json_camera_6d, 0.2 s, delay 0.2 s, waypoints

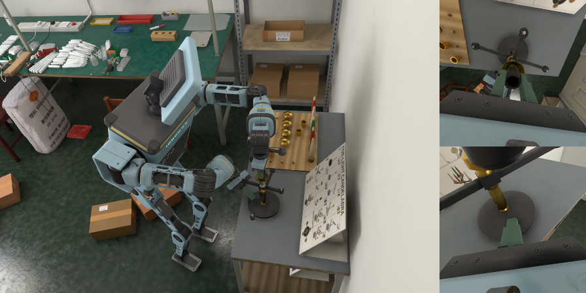R 153 239 1682, 65 76 -7, -72 58 -39, 0. L 177 111 1500, 12 67 73, -32 73 -61, 27. Base. Camera 1445, -12 -67 -73
{"right": {"position": [0.153, 0.239, 1.682], "rotation": [0.261, -0.303, -0.917, -0.717, 0.576, -0.394], "gripper": 0.000}, "left": {"position": [0.177, 0.111, 1.500], "rotation": [0.940, 0.160, -0.302, -0.319, 0.726, -0.609], "gripper": 0.027}, "base": [0.000, 0.000, 0.000]}

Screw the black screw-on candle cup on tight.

{"right": {"position": [0.156, 0.252, 1.690], "rotation": [0.304, -0.272, -0.913, -0.715, 0.568, -0.408], "gripper": 0.000}, "left": {"position": [0.180, 0.113, 1.499], "rotation": [0.371, 0.655, -0.659, -0.921, 0.352, -0.168], "gripper": 0.015}, "base": [0.000, -0.001, -0.001]}
